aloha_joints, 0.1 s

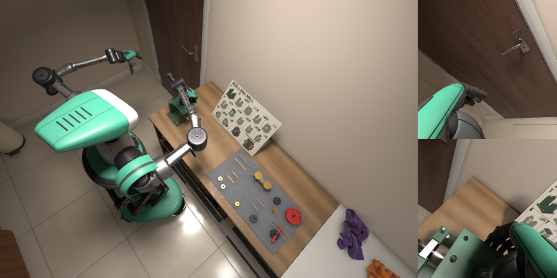R joints 99 6 -88 81 71 -85 76, 497 110 186, -20 4 -98, 98 1 -20, 58, tips 14 12 124, 21 84 126, 4 85 125, -13 85 121, -27 89 109. L joints 77 116 -62 131 66 -63 55, 385 485 257, 18 11 -98, -85 -48 -21, 96, tips 15 12 123, 21 -106 124, 4 -106 125, -13 -107 122, -28 -104 102. Torso joints 307. Base. Camera 48 -539 1187, 35 31 -88, 77 -64 7
[1.343, 2.025, -1.082, 2.282, 1.144, -1.096, 0.952, 1.00, 0.015, 0.012, 0.123, 0.021, -0.106, 0.124, 0.004, -0.106, 0.125, -0.013, -0.107, 0.122, -0.028, -0.104, 0.102, 1.724, 0.103, -1.531, 1.411, 1.231, -1.485, 1.324, 0.60, 0.014, 0.012, 0.124, 0.021, 0.084, 0.126, 0.004, 0.085, 0.125, -0.013, 0.085, 0.121, -0.027, 0.089, 0.109, 0.307, 0.000, 0.000, 0.000]

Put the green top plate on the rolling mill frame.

[1.344, 2.029, -1.084, 2.283, 1.145, -1.092, 0.950, 1.00, 0.015, 0.012, 0.123, 0.021, -0.106, 0.124, 0.004, -0.106, 0.125, -0.013, -0.107, 0.122, -0.028, -0.104, 0.102, 1.725, 0.059, -1.525, 1.365, 1.235, -1.492, 1.320, 0.45, 0.016, 0.044, 0.117, 0.020, 0.065, 0.123, 0.004, 0.074, 0.123, -0.012, 0.079, 0.121, -0.027, 0.089, 0.110, 0.307, 0.000, 0.000, 0.000]
